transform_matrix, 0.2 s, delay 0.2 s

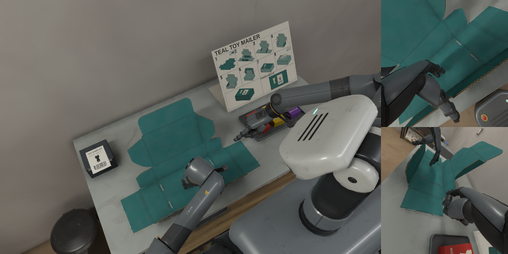R 495 -296 71, 3 5 -100, 45 89 6, 0, tips 34 82 88, 31 124 114, 6 40 64, -13 38 59. L 414 27 56, -36 8 -93, -93 8 37, 96, tips 17 13 122, 29 -107 123, 6 -107 124, -18 -107 121. Base. Camera -2 252 1074, 54 -28 -79, -54 -84 -7
right matrix: -0.894 0.447 0.031 0.495 0.448 0.893 0.047 -0.296 -0.006 0.056 -0.998 0.071; gripper: 0.000; thumb: 0.034 0.082 0.088; index: 0.031 0.124 0.114; middle: 0.006 0.040 0.064; ring: -0.013 0.038 0.059
left matrix: -0.104 -0.927 -0.361 0.414 -0.994 0.082 0.075 0.027 -0.040 0.366 -0.930 0.056; gripper: 0.096; thumb: 0.017 0.013 0.122; index: 0.029 -0.107 0.123; middle: 0.006 -0.107 0.124; ring: -0.018 -0.107 0.121
base: 0.000 0.000 0.000

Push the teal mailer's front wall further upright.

right matrix: -0.894 0.447 0.030 0.495 0.448 0.893 0.047 -0.296 -0.006 0.056 -0.998 0.071; index: 0.031 0.127 0.111; middle: 0.006 0.040 0.065; ring: -0.013 0.037 0.060
left matrix: -0.103 -0.923 -0.370 0.437 -0.994 0.081 0.075 0.025 -0.040 0.375 -0.926 0.030
